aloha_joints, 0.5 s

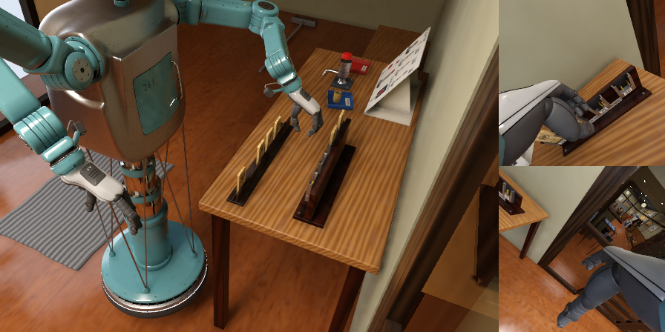R joints 18 142 -48 129 -34 9 155, 317 -470 1147, 0 0 -100, 100 0 0, 96, tips 15 -12 123, 21 106 124, 4 106 125. L joints 83 39 -90 102 45 -71 73, 546 160 1033, 1 -1 -100, -100 -3 -1, 25, tips 14 -27 124, 24 -67 125, 6 -66 125. Torso joints 404. Base. Camera 786 -911 1810, -28 70 -65, 92 40 4
[1.441, 0.685, -1.571, 1.784, 0.778, -1.231, 1.279, 0.26, 0.014, -0.027, 0.124, 0.024, -0.067, 0.125, 0.006, -0.066, 0.125, 0.311, 2.477, -0.845, 2.258, -0.589, 0.157, 2.707, 1.00, 0.015, -0.012, 0.123, 0.021, 0.106, 0.124, 0.004, 0.106, 0.125, 0.404, 0.000, 0.000, 0.000]

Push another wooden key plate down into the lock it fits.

[1.351, 0.465, -1.640, 1.982, 0.605, -1.494, 1.596, 0.26, 0.015, -0.027, 0.124, 0.024, -0.067, 0.125, 0.006, -0.067, 0.125, 0.311, 2.477, -0.846, 2.258, -0.589, 0.156, 2.706, 1.00, 0.015, -0.012, 0.123, 0.021, 0.106, 0.124, 0.004, 0.106, 0.125, 0.404, 0.000, 0.000, 0.000]
